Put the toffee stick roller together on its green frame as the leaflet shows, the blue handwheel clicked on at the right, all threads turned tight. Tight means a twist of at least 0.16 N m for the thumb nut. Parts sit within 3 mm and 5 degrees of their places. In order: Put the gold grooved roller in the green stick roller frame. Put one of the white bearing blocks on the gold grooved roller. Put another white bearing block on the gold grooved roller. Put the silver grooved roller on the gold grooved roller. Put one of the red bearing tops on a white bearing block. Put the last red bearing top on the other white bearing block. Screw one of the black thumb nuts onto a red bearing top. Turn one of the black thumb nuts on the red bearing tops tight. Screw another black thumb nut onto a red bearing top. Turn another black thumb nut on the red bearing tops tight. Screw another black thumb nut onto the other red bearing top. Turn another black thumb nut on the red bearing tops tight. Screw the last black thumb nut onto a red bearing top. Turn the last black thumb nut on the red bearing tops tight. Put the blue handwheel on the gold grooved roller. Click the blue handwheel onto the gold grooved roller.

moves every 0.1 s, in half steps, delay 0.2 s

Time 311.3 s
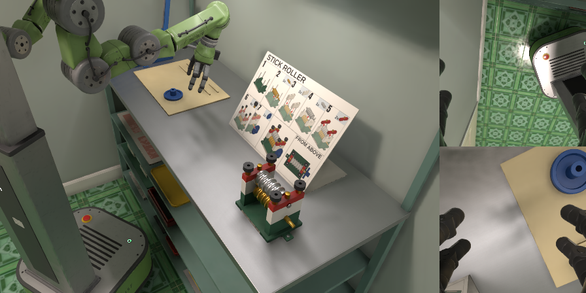C539 R478667551467594496489501599093t518445646i518555647m482555647r482445647e442611504 L352662604500600500563500422126t518574647i518426647m482426647r482574647e328625535

R473508528496424507500e497484555 Le501504502
R473508528494424507500e490492551
R476508525495424505500e483500547
R476508525493424504500e478502542
R476506523491424504500e470502538
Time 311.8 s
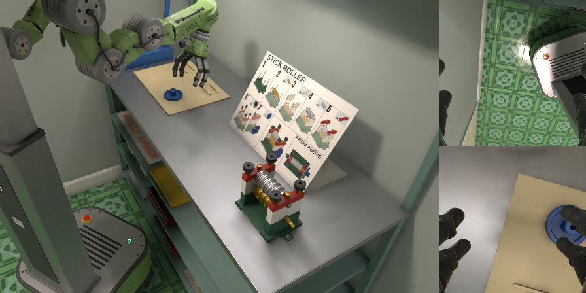C539 R471669559474590466422501562093t518445646i518555647m482555647r482445647e442607518 L352662604500600500563500422126t518574647i518426647m482426647r482574647e329626535

R475506521491426502500e464506531
R475506521492424500500e459516519
R476508521492424498500
R477508519492424498500
R477508517491424496500
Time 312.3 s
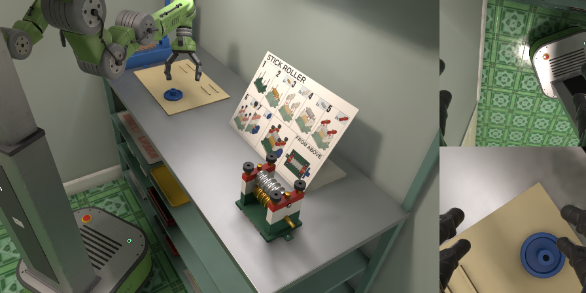C539 R465671566502586450400500496093t518445646i518555647m482555647r482445647e433608527 L352662604500600500563500422126t518574647i518426647m482426647r482574647e329626535

R478510515491424494500
R478510513493426494500
R478510513493426494500
R478512513496424493500
R480516514496426491500
